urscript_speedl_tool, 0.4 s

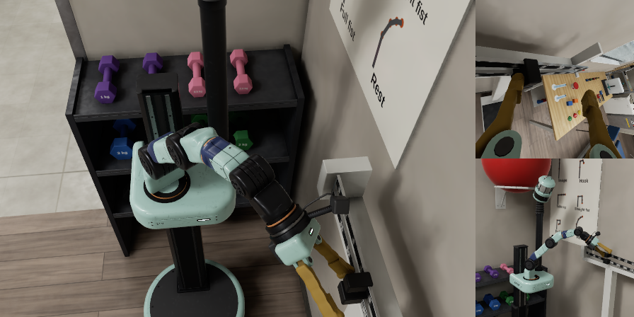R 156 665 280, 60 57 -56, -35 -45 -82, 100. Camera 2033, 0 77 63, 100 0 0

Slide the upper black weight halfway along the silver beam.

speedl(in_tool([-0.030, 0.003, -0.064, 0.06, -0.03, -0.02]), a=5)
rq_move(0)
